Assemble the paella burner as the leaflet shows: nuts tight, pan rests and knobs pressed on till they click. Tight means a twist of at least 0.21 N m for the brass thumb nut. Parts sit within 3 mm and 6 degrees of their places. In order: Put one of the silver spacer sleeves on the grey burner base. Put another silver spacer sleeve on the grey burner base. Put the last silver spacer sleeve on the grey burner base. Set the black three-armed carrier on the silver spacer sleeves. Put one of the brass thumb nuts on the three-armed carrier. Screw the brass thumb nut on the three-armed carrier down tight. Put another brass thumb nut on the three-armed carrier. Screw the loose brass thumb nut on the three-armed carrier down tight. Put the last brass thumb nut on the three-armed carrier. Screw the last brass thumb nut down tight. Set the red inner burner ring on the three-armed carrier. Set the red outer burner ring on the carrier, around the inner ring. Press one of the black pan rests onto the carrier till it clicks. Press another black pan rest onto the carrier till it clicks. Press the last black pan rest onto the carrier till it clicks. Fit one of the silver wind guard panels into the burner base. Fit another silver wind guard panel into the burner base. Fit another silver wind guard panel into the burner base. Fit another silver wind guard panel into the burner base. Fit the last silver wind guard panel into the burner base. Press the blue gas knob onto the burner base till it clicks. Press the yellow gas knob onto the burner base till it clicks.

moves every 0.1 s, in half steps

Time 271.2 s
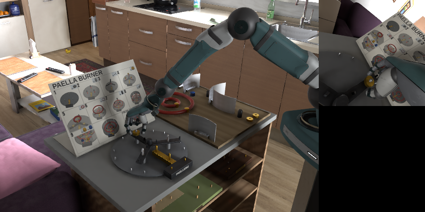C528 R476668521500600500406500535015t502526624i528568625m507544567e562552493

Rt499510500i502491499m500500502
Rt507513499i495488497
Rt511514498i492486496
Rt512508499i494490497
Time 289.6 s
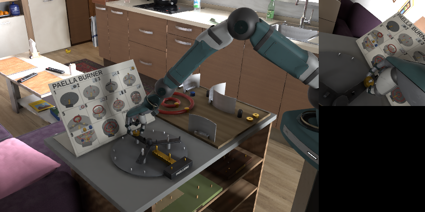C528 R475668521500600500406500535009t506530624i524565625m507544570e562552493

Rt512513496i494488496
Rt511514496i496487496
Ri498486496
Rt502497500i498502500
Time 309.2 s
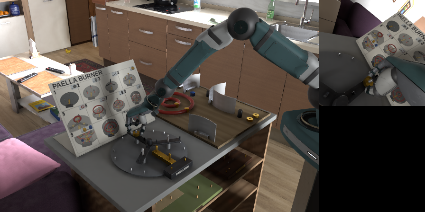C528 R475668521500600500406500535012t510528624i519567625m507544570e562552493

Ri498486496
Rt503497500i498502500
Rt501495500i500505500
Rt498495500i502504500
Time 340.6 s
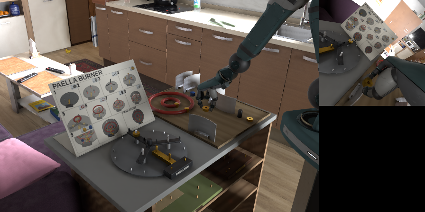C528 R545643529501600500421501561015t515523624i516563624m506545563e609518483

R401500432499472503500
R402502431498474501500
R402502431498474501500
R401502432498476501500
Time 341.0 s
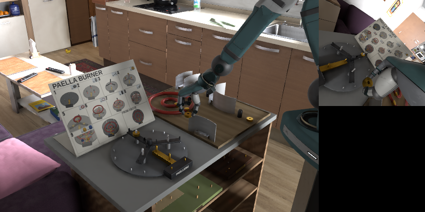C528 R523643515501600500409501542015t514524624i516563625m506545563e601520482

R401500432499478503500
R402500431499478503500
R404502432498480501500
R404502432498482501500
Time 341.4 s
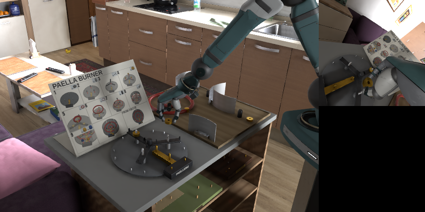C528 R504643502501600500404501529015t514524624i516563625m506545563e590524481

R405502434499482503500
R411510437499484503500
R423522443500486500500
R442538457500490500500
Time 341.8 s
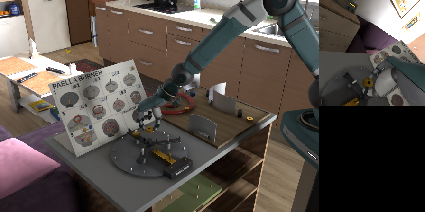C528 R487645491501600500402501518015t514524624i516563625m506545563e579531478

R465552473
R484556487499498503500
R494550494
R499534498
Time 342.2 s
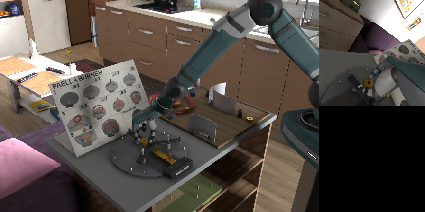C528 R483655488500600500401500516015t514524624i516563625m506545563e571537478

Rt501510498
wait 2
R500500500
hold
R498504501
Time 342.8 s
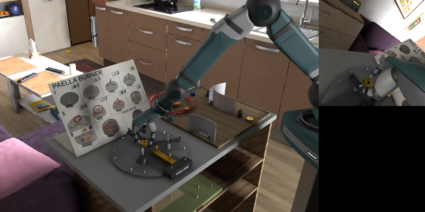C528 R484657488500600500401500516015t514524624i516563625m506545563e570538478

R496506501
R496508501
R496508501
R497508502t502511498
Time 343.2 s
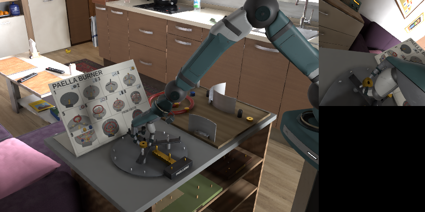C528 R483659488500600500401500516015t514524624i516563625m506545563e569539478

R497510502
R498510501
R500510500
R500510500
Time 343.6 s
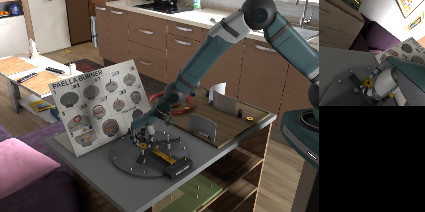C528 R482661489500600500401500516015t515523624i516563625m506545563e567541478

R500512500
R500512500
R500512500
R500510500
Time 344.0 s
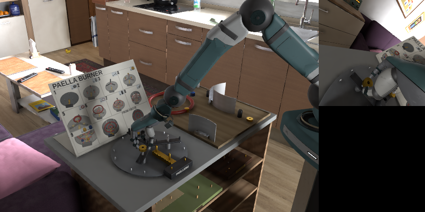C528 R482663489500600500401500516015t515524624i516563625m506545563e566542479

R500510500
R499510498
R499512498
R502512499
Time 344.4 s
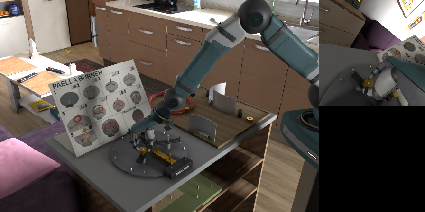C528 R482666489500600500401500516015t514524624i516563625m506545563e565544479

R502510499
R500506500
hold
hold
Rt501505499i500494498
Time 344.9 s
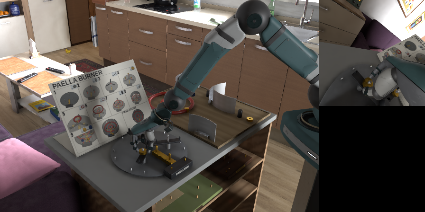C528 R482667489500600500401500516017t514523624i516564626m506545563e564544479

Rt500501500i500500501
Rt500498500i500502500
Rt500496500i500504500
R500502500t501494500i500508500m500500502
Rt501496500i500508500m500499507
Rt501500500m500498508
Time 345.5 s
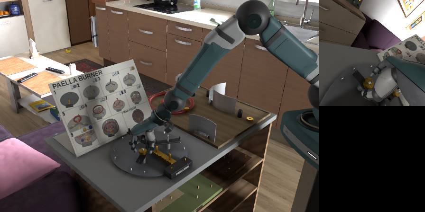C528 R482667489500600500401500516025t514518624i516571625m506544565e564544479

Rm500499507
R501502502m500500505
R506504501
R506504501
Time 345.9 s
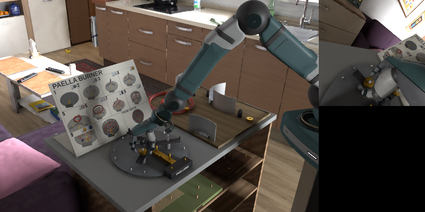C528 R483668489500600500401500516024t515519624i516574625m506543574e564545479

R503502501
hold
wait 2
Rt500505500i499496500
hold
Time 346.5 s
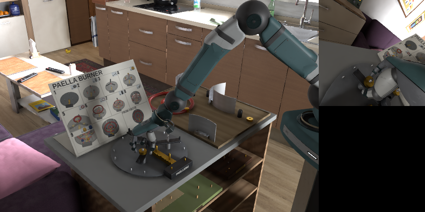C528 R483668489500600500401500516023t515521624i515573625m506543574e564545479

Ri500496500
Rt500503500i500496500
Rt500503500i500496500
Rt500503500i500496500
Rt500501500i500501500
Rt501503499i501496499
Rt501508498i502490498m500500497
Rt501512497i502487497
Rm500500497
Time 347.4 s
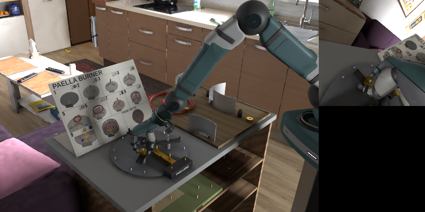C528 R483668489500600500401500516014t515526624i516567625m507543572e564545479

Rt501512497i501488496m500500497
Rm500500497
Ri501488497m500500497
Rm500500497
hold
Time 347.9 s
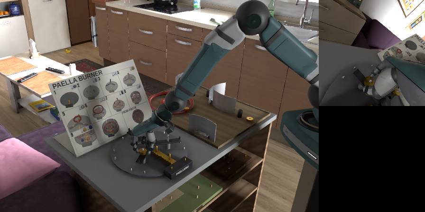C528 R483668489500600500401500516013t515527624i515566625m507544567e564545479

Rm500500497
hold
hold
Rm500501498
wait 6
Rt501507498i501493498m500500501
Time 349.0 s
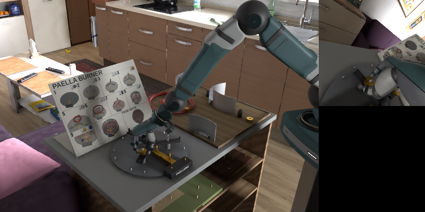C528 R483668489500600500401500516014t515527624i515566625m507545563e564545479

Rt500496500i500504500m500500502
Rt498495500i502505500m500500503
Rt492497500i507503500m500500503
Rt486502500i513498500
Rt485507500i515493500m500500502
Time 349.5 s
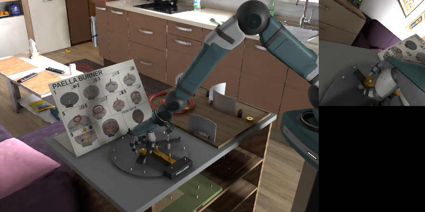C528 R483668489500600500401500516019t507523624i523570625m507545566e564545479

Rt490509500i510491500
Rt499510500i502490499m500500502
Rt507513499i494488497
Rt511514498i492486496
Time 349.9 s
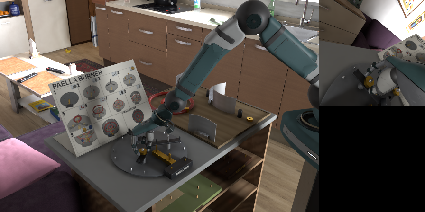C528 R483668489500600500401500516003t500534624i531560625m507544568e564545479

Rt511508500i493490497
Rt512507499
R500500500i493490496
Rt513509497i493490495
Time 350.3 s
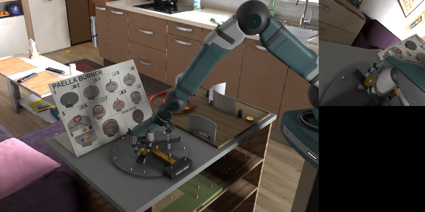C528 R483668489500600500401500516006t503532624i528561626m507545569e564545479

Rt513510496i492490495m500500501
Rt514511496i493489495
Rt513513496i493488496
Rt511514496
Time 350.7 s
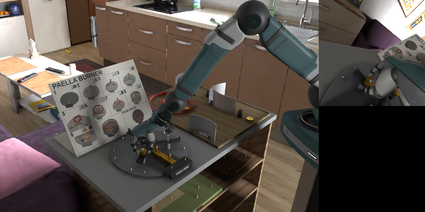C528 R483668489500600500401500516013t510527624i519565625m507545569e564545479

Rt510515495
Rt504499500i498501500
Rt503496500i499504500
Rt501496500i499505500
